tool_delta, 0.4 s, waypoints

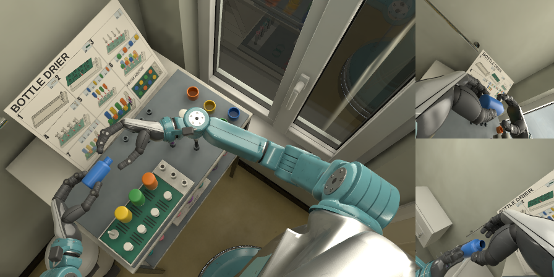R -220 800 263, -59 1 -81, -78 -25 57, 46, tips 14 15 125, 21 76 126, 3 76 126. L -265 803 200, 59 3 81, 78 -25 -57, 30, tips 16 -24 125, 21 -69 125, 4 -69 125. Base. Camera 1035, 1 93 36, 100 -1 0

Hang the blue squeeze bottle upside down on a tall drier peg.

R502482446509472498503t500499500i500503499m501502500 L490511480497473510485t500496499i500502500m500502499
